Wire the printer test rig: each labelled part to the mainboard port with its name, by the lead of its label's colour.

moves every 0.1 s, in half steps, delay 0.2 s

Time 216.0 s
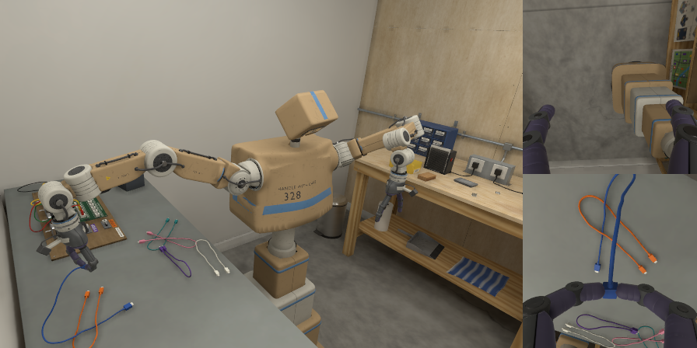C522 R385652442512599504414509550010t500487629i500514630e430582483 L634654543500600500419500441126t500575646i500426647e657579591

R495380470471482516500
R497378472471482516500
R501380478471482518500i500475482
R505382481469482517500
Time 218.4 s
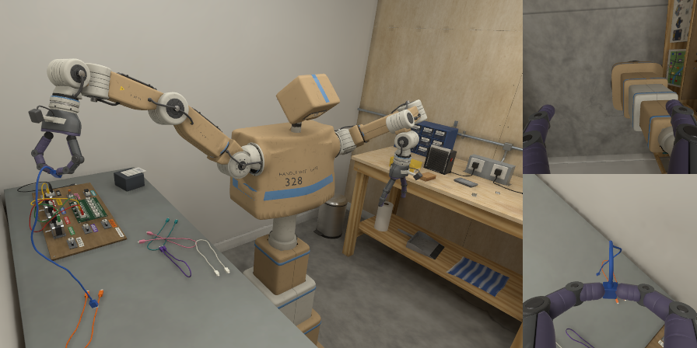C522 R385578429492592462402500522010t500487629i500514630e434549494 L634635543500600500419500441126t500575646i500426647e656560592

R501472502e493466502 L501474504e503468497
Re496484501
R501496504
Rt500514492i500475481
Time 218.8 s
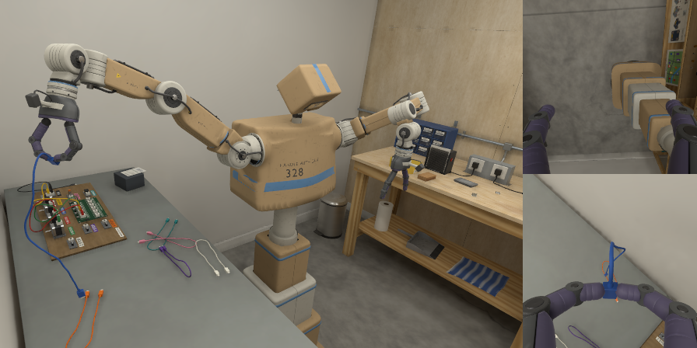C522 R385572429492592462402500522010t500487629i500514630e433543494 L634629543500600500419500441126t500575646i500426647e656554591

R501494504
hold
hold
hold
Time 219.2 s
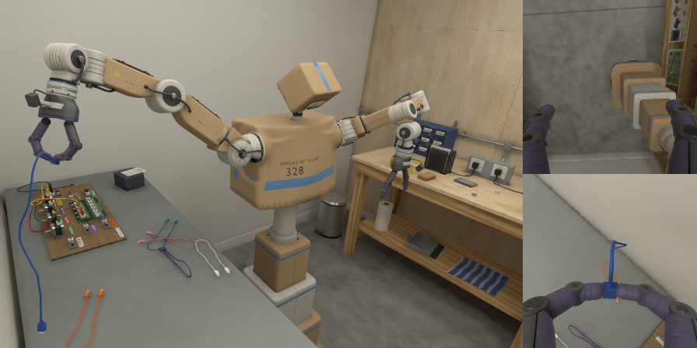C522 R385572429492592462402500522010t500487629i500514630e433544494 L634629543500600500419500441126t500575646i500426647e656554591

hold
hold
hold
hold
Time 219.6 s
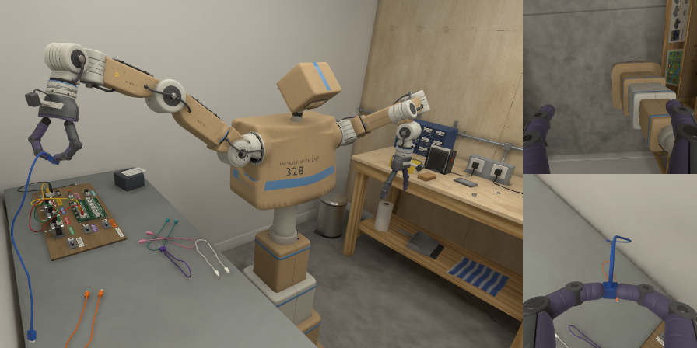C522 R385572429492592462402500522010t500487629i500514630e433544494 L634629543500600500419500441126t500575646i500426647e656554591

hold
hold
hold
hold
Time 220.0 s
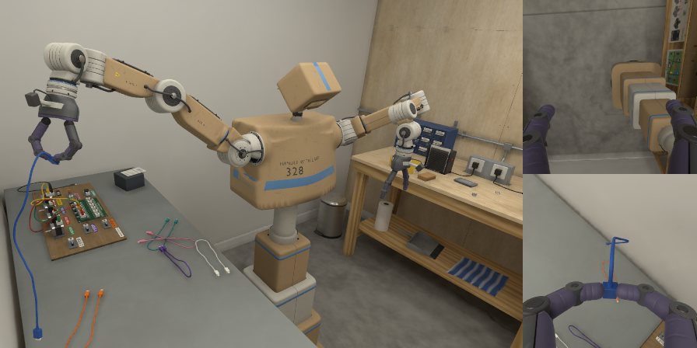C522 R385572429492592462402500522010t500487629i500514630e433544494 L634629543500600500419500441126t500575646i500426647e656554591

hold
hold
hold
hold
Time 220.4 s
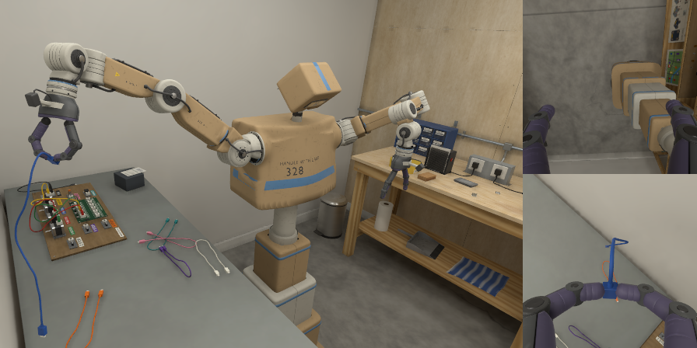C522 R385572429492592462402500522010t500487629i500514630e433544494 L634629543500600500419500441126t500575646i500426647e656554591

hold
hold
hold
hold
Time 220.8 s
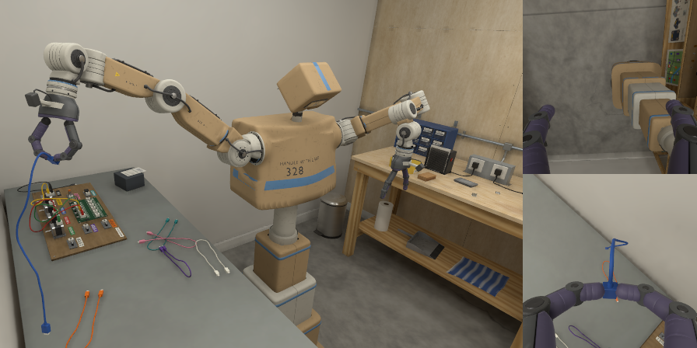C522 R385572429492592462402500522010t500487629i500514630e433544494 L634629543500600500419500441126t500575646i500426647e656554591

hold
hold
hold
hold
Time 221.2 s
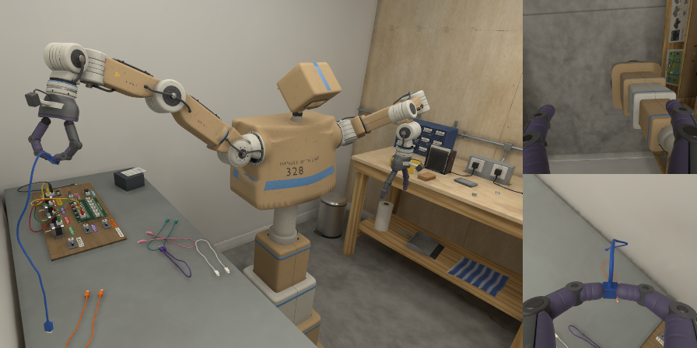C522 R385572429492592462402500522010t500487629i500514630e433544494 L634629543500600500419500441126t500575646i500426647e656554591

hold
hold
hold
hold
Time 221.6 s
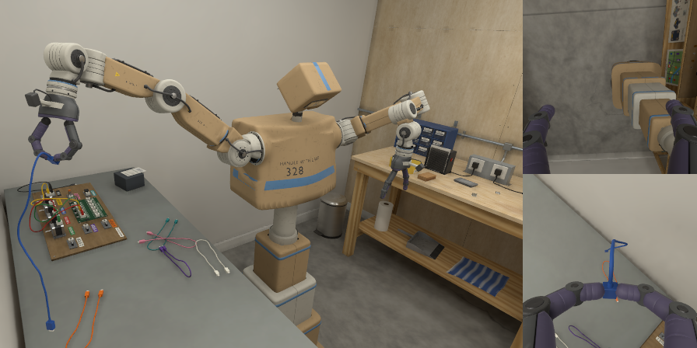C522 R385572429492592462402500522010t500487629i500514630e433544494 L634629543500600500419500441126t500575646i500426647e656554591

hold
hold
B498501495
B491502482
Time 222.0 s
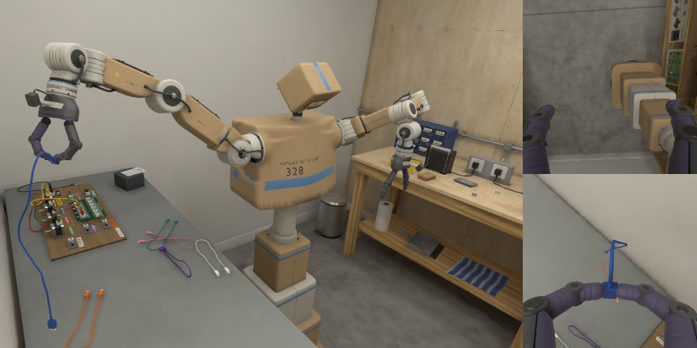C522 R385572429492592462402500522010t500487629i500514630e433544494 L634629543500600500419500441126t500575646i500426647e656554591

B483505466
B475507452
B469509439
B466510432
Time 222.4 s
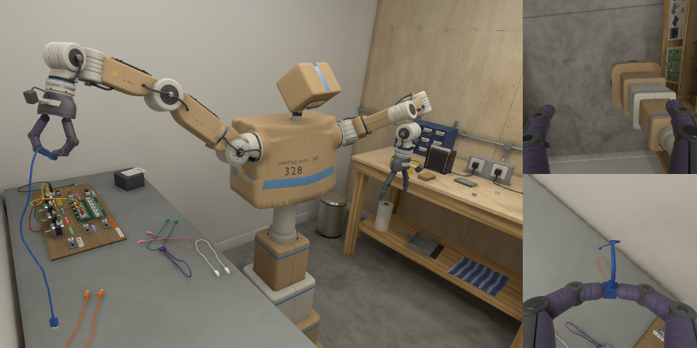C522 R375572443489592463404500528010t500487629i500514630e425544510 L631629540500600500416500446126t500575646i500426647e656554587

B463512426
B464511428
B465510431
L502498500 B470509440
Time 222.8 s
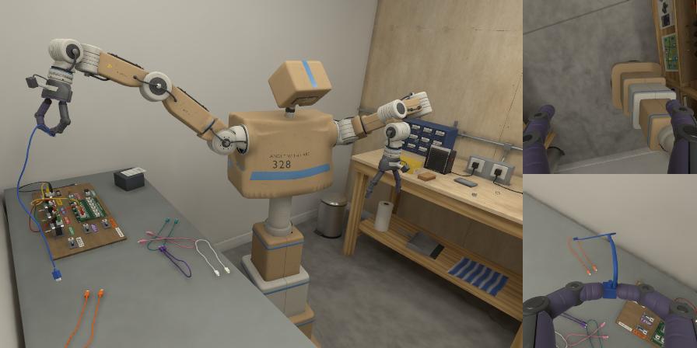C522 R348572493482592465412500547010t500487629i500514630e411543549 L619629537500600500407500464126t500575646i500426647e653554577

B475508451
B483505467
B491502482
B496499489
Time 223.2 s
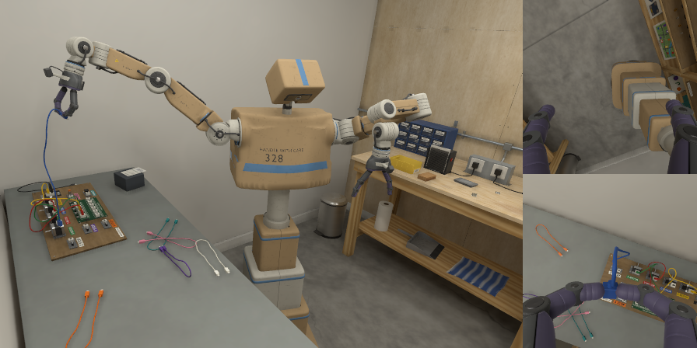C522 R335572536477592468420501560010t500487629i500514630e406544577 L609629536500600500402500480126t500575646i500426647e649554570

B495496484
B490492469
B484488454
B480485442
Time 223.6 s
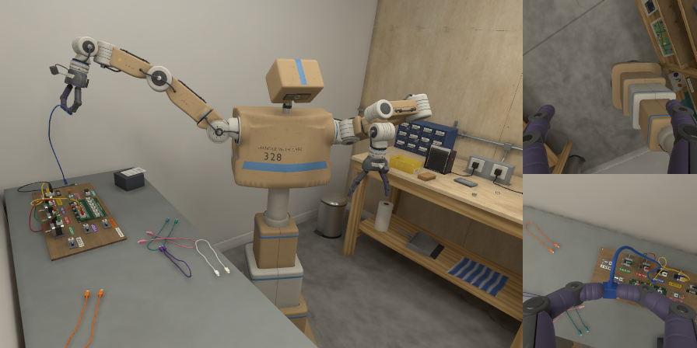C522 R332572547475592470423500564010t500487629i500514630e403544586 L605630533500600501401500485126t500575646i500426647e645554565

B476482432
B475481428
B474481426
B474482426
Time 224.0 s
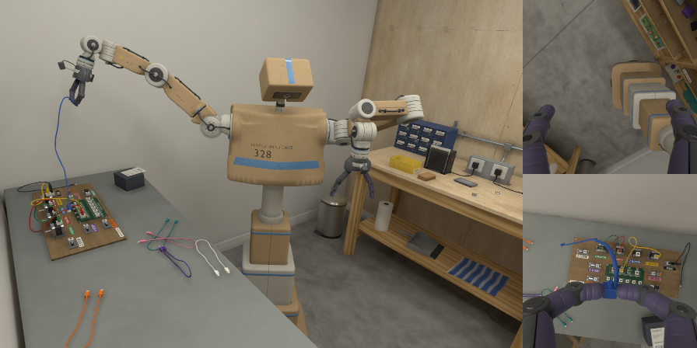C522 R317572592470592475436500577010t500487629i500514630e394544618 L584629530500600500400500502126t500575646i500426647e628554553

Rt500514493i500475480 B476483431
B480485442
B484488454
B489492468
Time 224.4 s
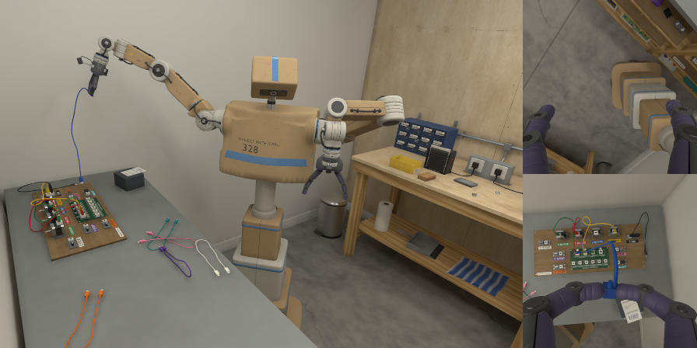C522 R311572644466592481453500588010t500486629i500513630e392543653 L559629529500600500403500523126t500575646i500426647e609554543

B494496483
hold
hold
hold
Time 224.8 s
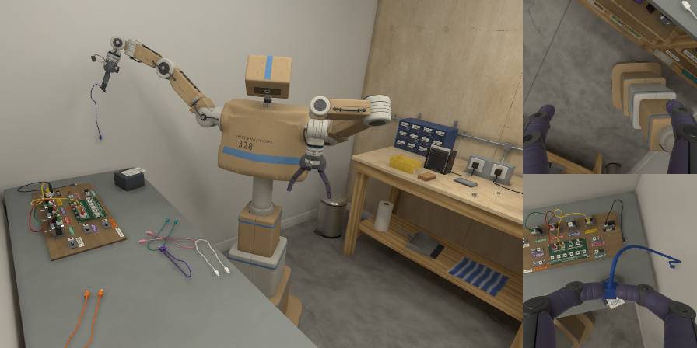C522 R312572665464592484460500592009t500487629i500513630e393543664 L550629530500600500405500530126t500575646i500426647e603554541

hold
hold
hold
hold
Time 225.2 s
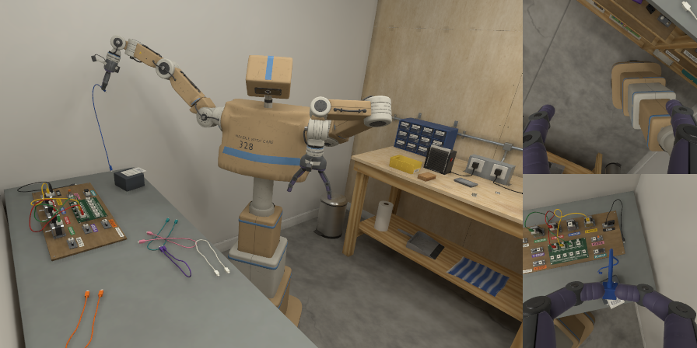C522 R312572664464592484460500592009t500487629i500513629e393544664 L550629530500600500405500530126t500575646i500426647e602554541

hold
hold
Rt500514492i500477483
hold
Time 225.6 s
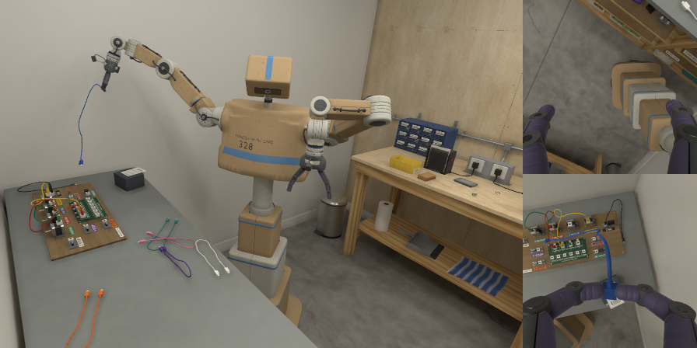C522 R312572664464592484460500592009t500486630i500512629e393544664 L550629530500600500405500530126t500575646i500426647e603554541

R506504500500492498500
R510510494500482498500
R515524487500464494500
R523536483500450492500
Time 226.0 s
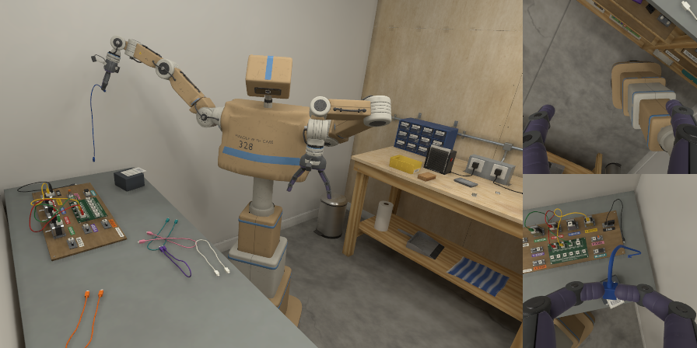C522 R312573664466592483457500590009t500486630i500512629e392545664 L550629530500600500405500530126t500575646i500426647e602554541

R530546481500440492500
R536548478500434492500
R545548476498432493500
R554550474495430495500t500515491
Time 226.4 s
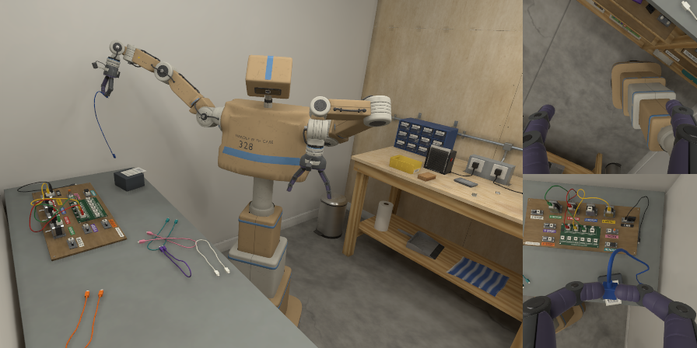C522 R317582659479594473427503568009t500486630i500512629e389550668 L550629530500600500405500530126t500575646i500426647e602554541

R562548474495430497500
R566546475495430497500
R575544473493428496500
R577542474490432498500e510500517
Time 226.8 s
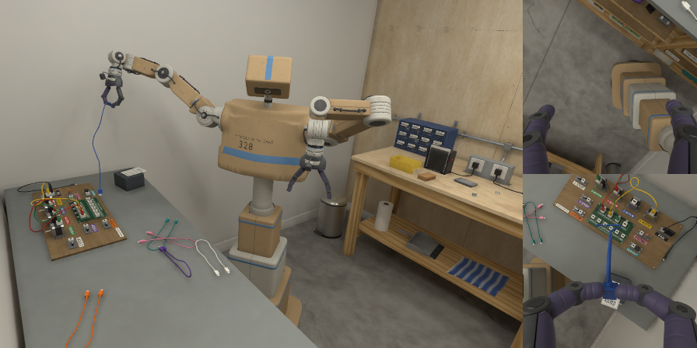C522 R328592654497594465403506525009t500486630i500513629e390552672 L550629530500600500405500530126t500575646i500426647e603554541

R564550475487442501500e507494504
R542562473489454503500e496492483
R514582470488470505500e477500459
R487596470488484507500e466508446
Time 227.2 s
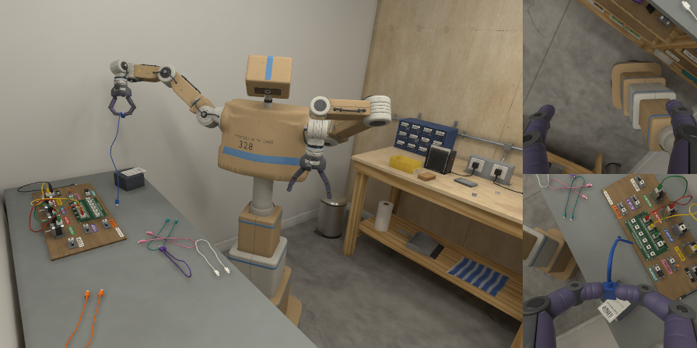C522 R341603648513591461402506479009t500486630i500513629e391551672 L550629530500600500405500530126t500575646i500426647e602554541

R465588467487496511500e467512451
R450572461486506515500e470518462
R434548449487516519500e473520469
R420530441486522521500t500515490i500477484e473528467
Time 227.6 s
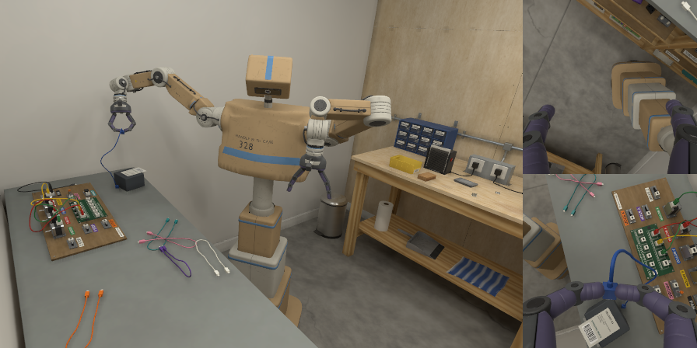C522 R337622640513588455405498469009t500486630i500513629e384554663 L550629530500600500405500530126t500575646i500426647e602554541

R413530437485528521500
R414538441481532520500
R418554449475536517500
R427568453472540512500
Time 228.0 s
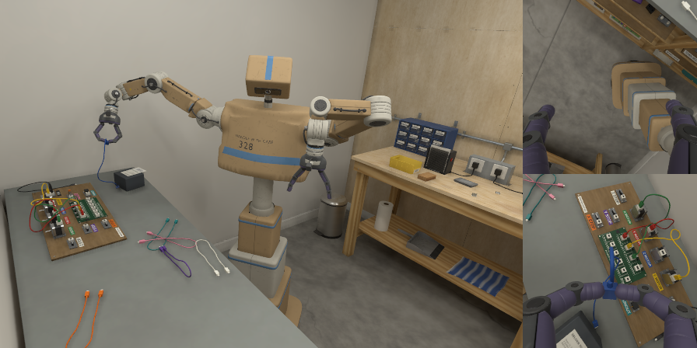C522 R320630627494584446403483485010t500487630i500513629e379561657 L550629530500600500405500530126t500575646i500426647e603554541

R438578458468546506500
R446582462464548503500
R453582466465550502500
R459582467463552499500
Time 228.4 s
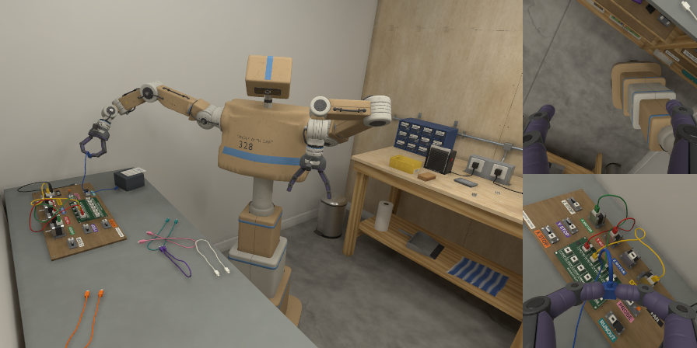C522 R305646617472571435404477517010t500487630i500513629e374573657 L550629530500600500405500530126t500575646i500426647e603554541

R466580469463552499500
R472578470465550500500
R478576474467546498500
R483572475469542499500
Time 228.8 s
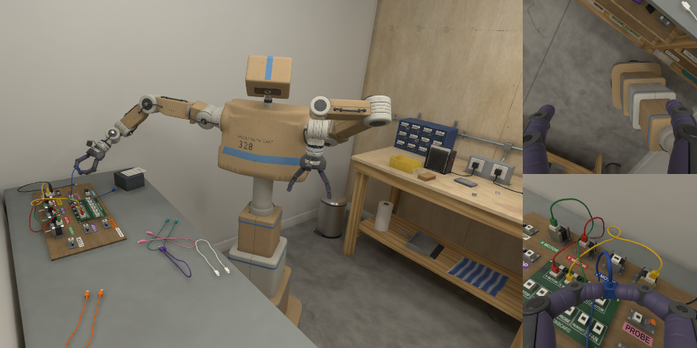C522 R295663610449554433417487554010t500487630i500513629e373590660 L550629530500600500405500530126t500575646i500426647e603554541

R490568481478530499500
R497566487485520501500
R500552494
R502532499
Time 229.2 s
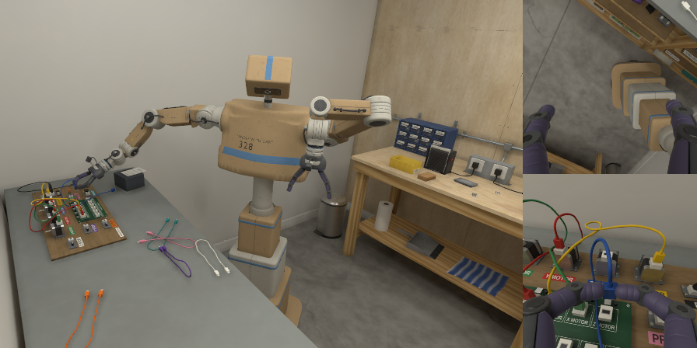C522 R291679606433543439432500574010t500486630i500513630e375610660 L550629530500600500405500530126t500575646i500426647e603554541

R502512500
hold
hold
hold
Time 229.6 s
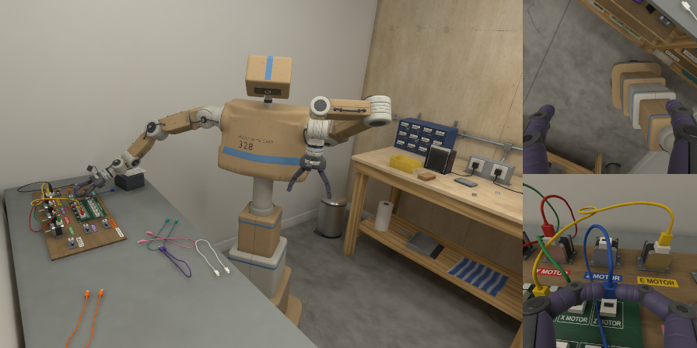C522 R291686606432542440434501575010t500486630i500513630e377617659 L550629530500600500405500530126t500575646i500426647e603554541

hold
hold
R503492503
hold
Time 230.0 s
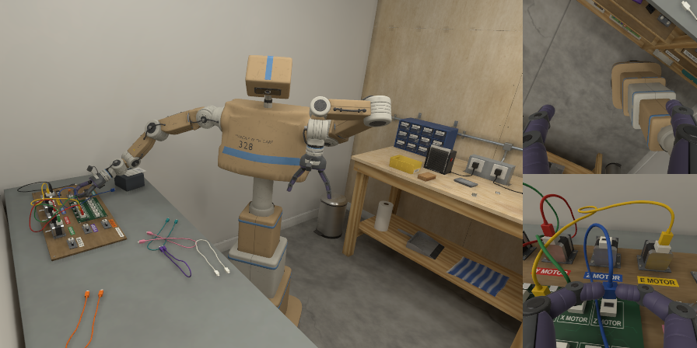C522 R291686606432542440434501575010t500486630i500513630e377616659 L550629530500600500405500530126t500575646i500426647e603554541

hold
hold
R502510500495500505500
R502522499492498508500
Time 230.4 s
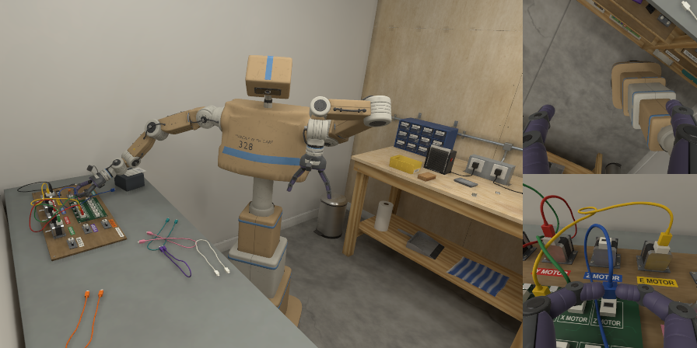C522 R291686606432542440434501575010t500486630i500513630e377616659 L550629530500600500405500530126t500575646i500426647e603554541

R504520501494498507500
R504508501
R504504501500500502500
R504502501
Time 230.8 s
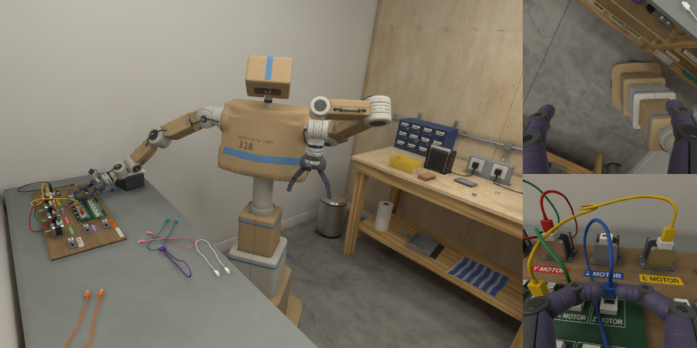C522 R291690606431537438433501575010t500486630i500513630e381626656 L550629530500600500405500530126t500575646i500426647e603554541

R503500503
R504500501
R502502500
R502502500502500499500
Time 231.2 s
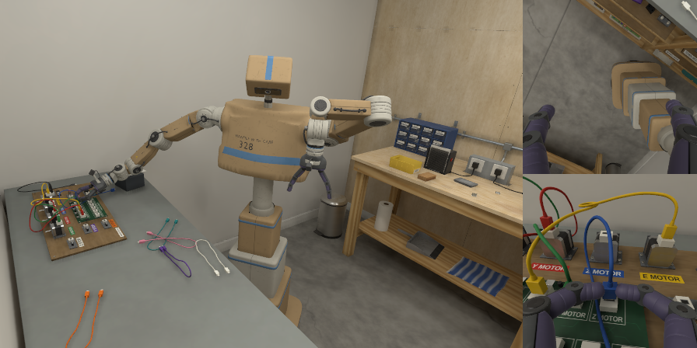C522 R291691606431536438433501575010t500486630i500513630e381627655 L550629530500600500405500530126t500575646i500426647e603554541

R502504500503500497500
R502504500503500497500
R502506500505500495500
R502508500506500493500
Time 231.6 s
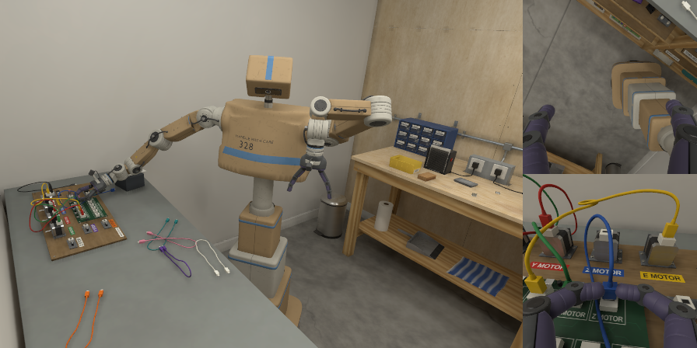C522 R291691606431538438433501575010t500486630i500513630e381627655 L551629530500600500405500530126t500575646i500426647e602554541

R502510500506500493500
R502512500506500493500
R502512500506500493500
R502514500506500493500
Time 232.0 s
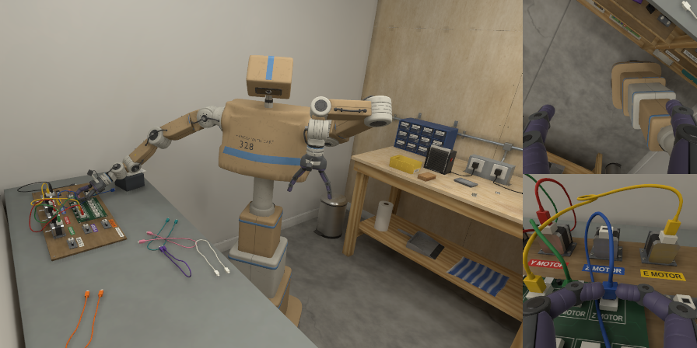C522 R291691605433543440433500575010t500487629i500513630e380624655 L551629530500600500405500530126t500575646i500426647e602554541

R502516500
R502518500503500495500
R502520500505500495500
R500522498505500495500
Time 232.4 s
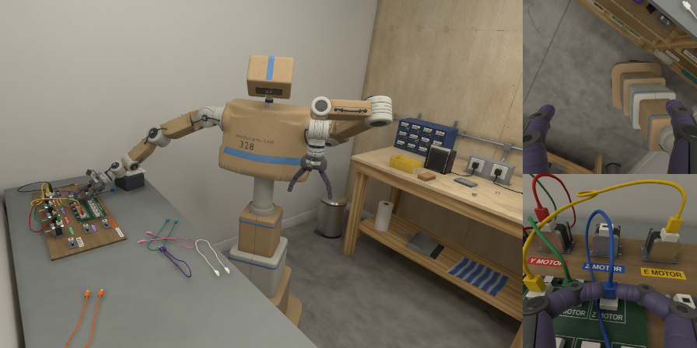C522 R291692605434546441433501575010t500486629i500513630e379623655 L551629530500600500405500530126t500575646i500426647e602554541

hold
hold
hold
R502518499
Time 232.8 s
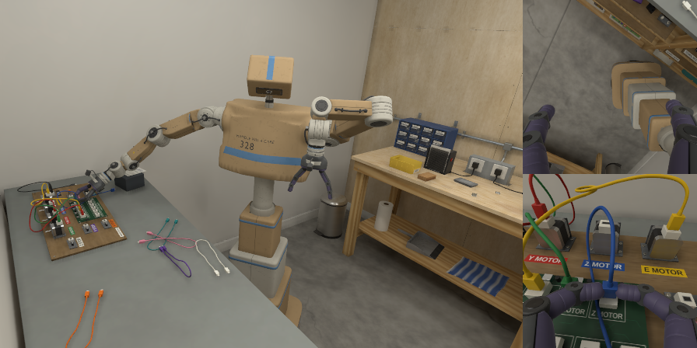C522 R291692605435548442433500575010t500486629i500514629e379623654 L551629530500600500405500530126t500575646i500426647e602554541

R502520499
R502522499503500497500
R502524499
R500520498500500498500
hold
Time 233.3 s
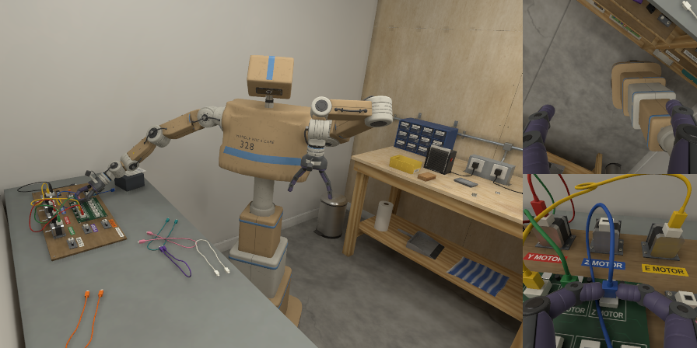C522 R291693605435549442433500574010t500486629i500514629e379623654 L551629530500600500405500530126t500575646i500426647e602554541

hold
R502516499
hold
hold
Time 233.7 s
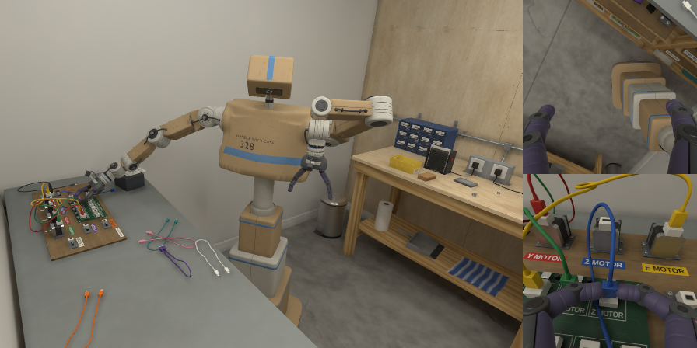C522 R291693605435549442433500574011t500486629i500514629e379624653 L551629530500600500405500530126t500575646i500426647e602554541

R502506500t500513492i500479487
R504500501t500506497i500490496
R504498501t500499500i500500501
Rt500497500i500502500
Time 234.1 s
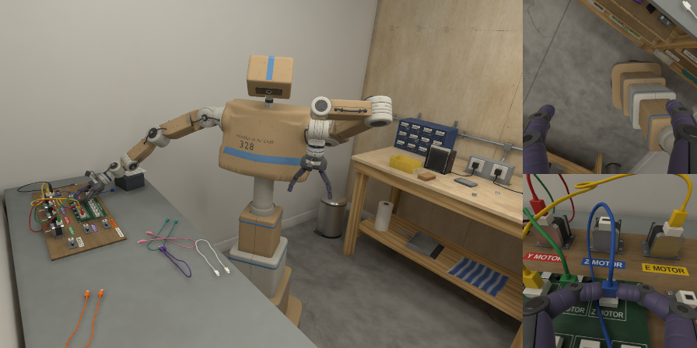C522 R291693605435549442433500575011t500486629i500514630e378622655 L551629530500600500405500530126t500575646i500426647e602554541

R507496506t500495500i500505500
R512490509t500494501i500506500
R520478517i500505500
R524472520
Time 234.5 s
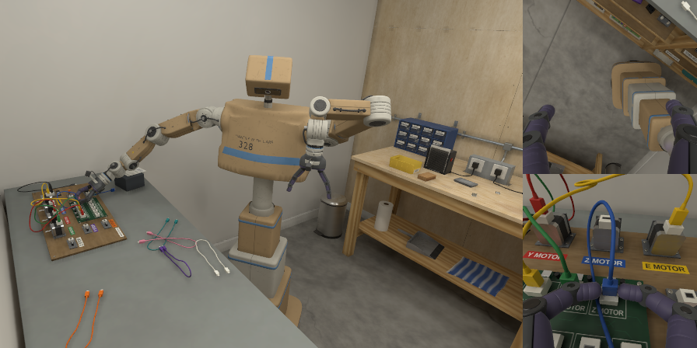C522 R292693606436550442433501575020t500481629i500518630e378620656 L550629530500600500405500530126t500575646i500426647e602554541

R517478515
hold
R504498501i500500501
hold
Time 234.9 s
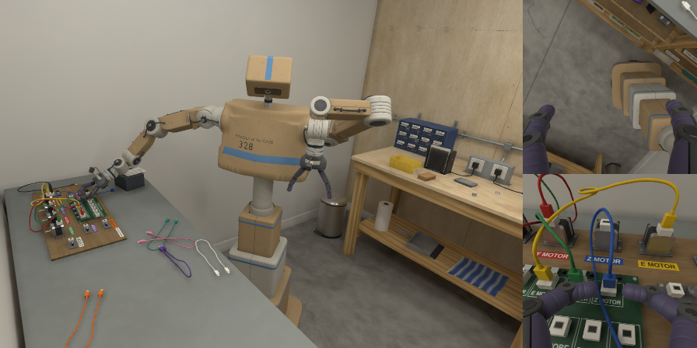C522 R295690609435549442433500575025t500479630i500521630e376613660 L551629530500600500405500530126t500575646i500426647e603554541

hold
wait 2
R503496503
hold
hold
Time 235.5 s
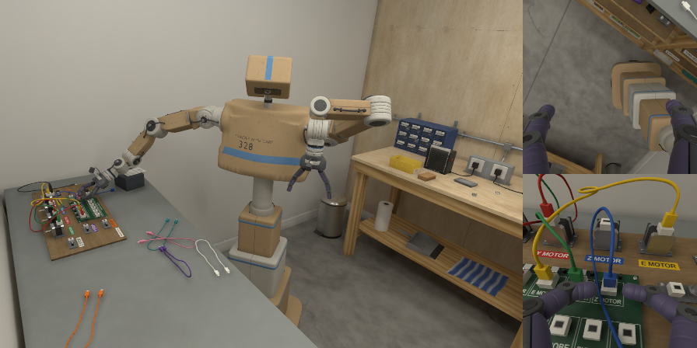C522 R295690609435550442433500575026t500478630i500521631e376613660 L550629530500600500405500530126t500575646i500426647e603554541

R504496501
hold
R503490503
R505480505
R508458508
R508428510
R508402508
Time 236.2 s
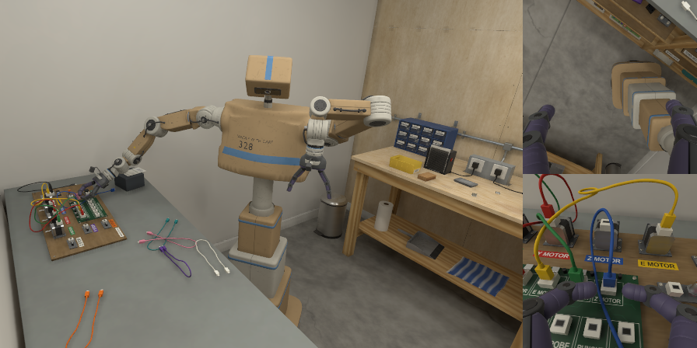C522 R295688609435550442433501575026t500478630i500521631e375609661 L550629530500600500405500530126t500575646i500426647e603554541

R505386505
R505380503
R503382503e507394487
R503402503
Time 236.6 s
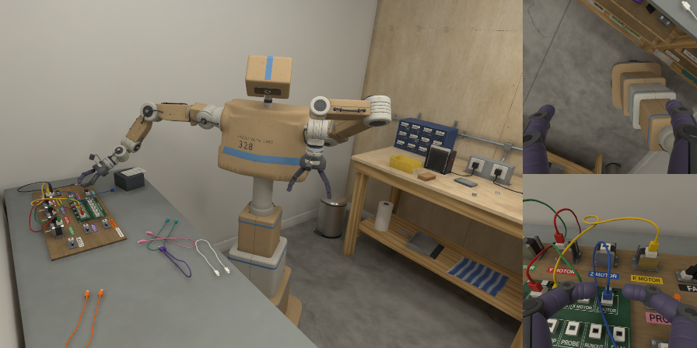C522 R296668611435549442434500575025t500478630i500521631e373584658 L550629530500600500405500530126t500575646i500426647e603554541

R503430503
R503460503
R502480500
hold
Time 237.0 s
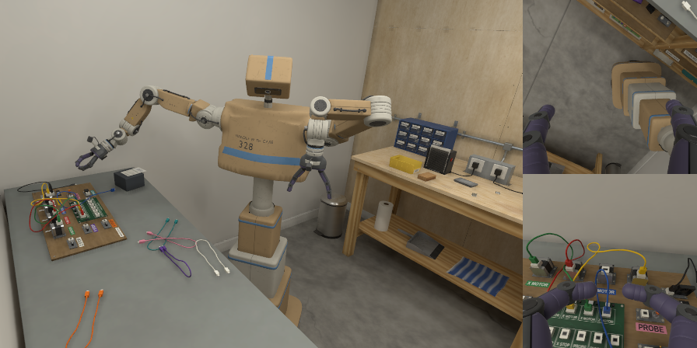C522 R296651611435550442433500575025t500478630i500521631e375571657 L551629530500600500405500530126t500575646i500426647e602554541

hold
hold
B499499503
B495496511
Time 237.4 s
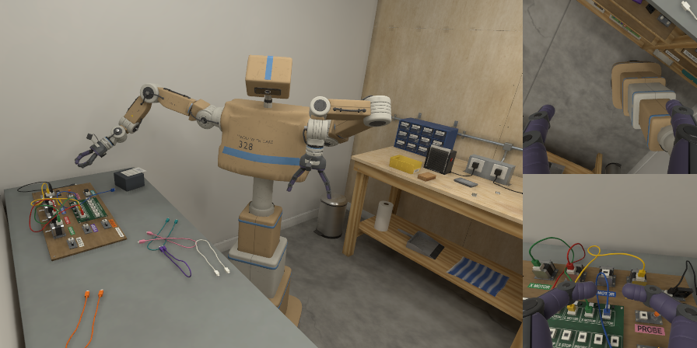C522 R296650611435550442433501575025t500478630i500521631e375570657 L550629530500600500405500530126t500575646i500426647e603554541

B489491523
B483485536
B479480547
B475477557
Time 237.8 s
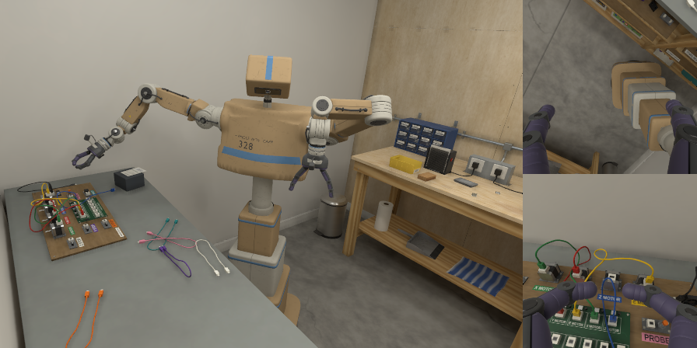C522 R296649602439549438429500570025t500478630i500521631e371571654 L554629537500600500403500524126t500575646i500426647e605554552

B471473566
R502496500 B468470573
B466467578
B466467579
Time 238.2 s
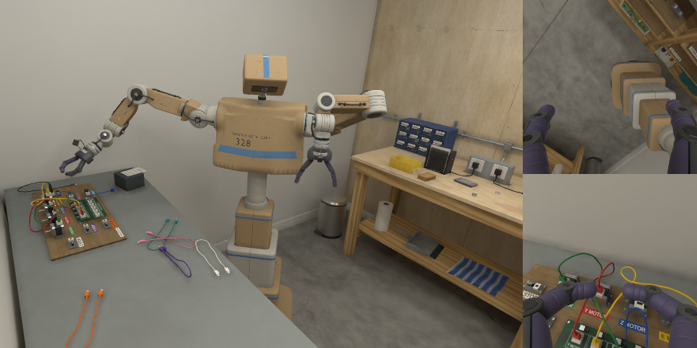C522 R296650577452549428417500556025t500478630i500521631e361571641 L562629561500600500400500506126t500575646i500426647e610554585

B465466582
B466467579
B467469575
R501496502498500500500 B470472567
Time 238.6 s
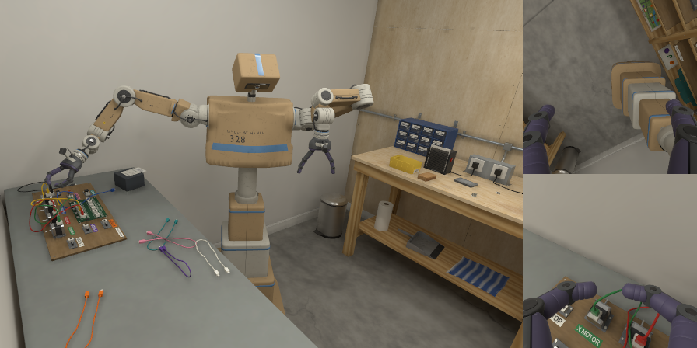C522 R303650546470549419406500535025t500478630i500521631e351571623 L566629592500600500402500482126t500575646i500426647e607554626

B473475561
B478480550
B482484539
B488489527
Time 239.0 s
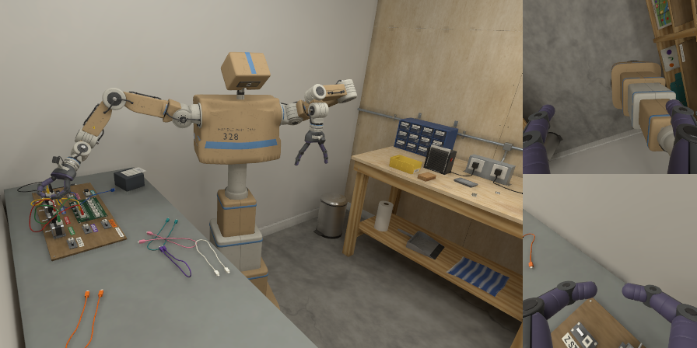C522 R313650524485549414402501518025t500478630i500521631e347571609 L563629616500600500406500465126t500575646i500426647e598554656

B493494515
hold
hold
hold
